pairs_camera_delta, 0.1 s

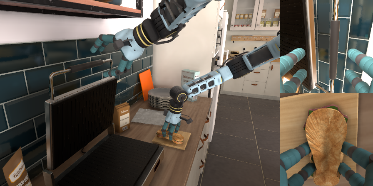R 151 209 973, -12 91 39, -55 26 -79, 34, tips 19 -25 130, 19 25 130, -19 25 130, -19 -25 130. L -106 -97 576, -79 35 51, -45 -89 -8, 61, tips 19 39 131, 19 -39 131, -19 -39 131, -19 38 131. Camera 540, -1 -95 -31

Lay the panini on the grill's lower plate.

R: position x=+0 y=-26 z=-9 grip=-17 thumb thumb_x=+0 thumb_y=+6 thumb_z=-1 index index_x=+0 index_y=-7 index_z=-1 middle middle_x=+0 middle_y=-6 middle_z=-1 ring ring_x=+0 ring_y=+6 ring_z=-1 | L: position x=+0 y=+0 z=+0 grip=+1 thumb thumb_x=+0 thumb_y=+0 thumb_z=+0 index index_x=+0 index_y=+0 index_z=+0 middle middle_x=+0 middle_y=+0 middle_z=+0
